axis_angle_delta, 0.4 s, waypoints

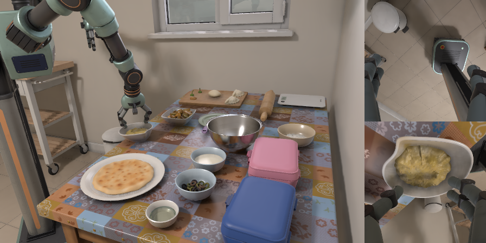R 388 -296 78, 3 36 -93, -100 10 1, 68, tips 0 -43 146, 12 42 147, -12 42 147. L 314 326 320, 0 0 -100, 0 -100 0, 126, tips 0 75 145, 12 -74 147, -12 -74 147. Camera 211 -1360 508, 31 87 -39, 93 -36 -6

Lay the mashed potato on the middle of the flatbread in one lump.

right position: 0.1 0.0 -3.0; rotation: 0.24 -0.71 0.66 0.2; gripper: 6.8; thumb: 0.0 0.0 0.0; index: 0.0 0.0 0.0; middle: 0.0 0.0 0.0
left position: 0.0 0.0 0.0
